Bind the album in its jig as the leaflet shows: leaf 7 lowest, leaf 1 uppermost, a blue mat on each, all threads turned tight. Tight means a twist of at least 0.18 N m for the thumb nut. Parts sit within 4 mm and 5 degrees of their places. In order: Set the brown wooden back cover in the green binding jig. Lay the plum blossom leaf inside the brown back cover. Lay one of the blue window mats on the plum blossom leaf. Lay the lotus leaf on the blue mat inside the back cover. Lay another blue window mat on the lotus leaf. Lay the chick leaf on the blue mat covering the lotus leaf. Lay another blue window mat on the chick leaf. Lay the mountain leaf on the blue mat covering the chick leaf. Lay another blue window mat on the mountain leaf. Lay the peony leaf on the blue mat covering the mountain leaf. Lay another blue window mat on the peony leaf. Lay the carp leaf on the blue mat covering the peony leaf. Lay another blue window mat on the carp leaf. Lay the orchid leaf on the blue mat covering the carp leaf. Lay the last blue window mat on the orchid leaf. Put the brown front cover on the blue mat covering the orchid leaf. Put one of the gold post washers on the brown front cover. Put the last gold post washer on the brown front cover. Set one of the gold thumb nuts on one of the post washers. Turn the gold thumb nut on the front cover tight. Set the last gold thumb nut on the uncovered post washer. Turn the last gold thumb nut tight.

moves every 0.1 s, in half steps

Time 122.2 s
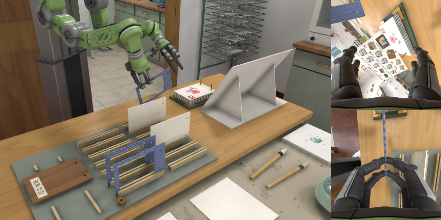C530 R483625526516592536560520422000t518493646i518506646m482506646r482493646e410581548 L518627591555553435518568571126t519574647i518426647m482426647r482574647e413607661

R565514616535506500500e525506509
R561516617535508500500e523516511 Le502504500
R559516618533508498500
R555516619531508499500
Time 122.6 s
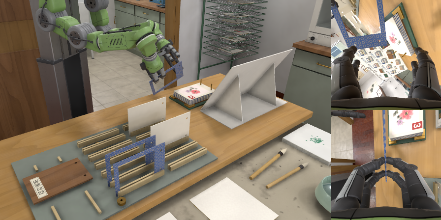C530 R496628551518582555556538426000t518493646i518506646m482506646r482493646e415583550 L518627591555553435518568571126t519574647i518426647m482426647r482574647e413608661

R552516613530508497500
R540512591524508496500
R527508561516506496500
R514504532510504498500
